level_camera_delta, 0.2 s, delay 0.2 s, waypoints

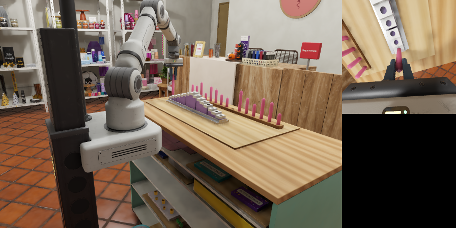R 16 247 1482, -1 100 0, -96 0 -30, 15. Base. Camera 409, 0 31 95, 100 -1 0

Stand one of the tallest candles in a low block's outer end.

R500501500500500500495 B500500500
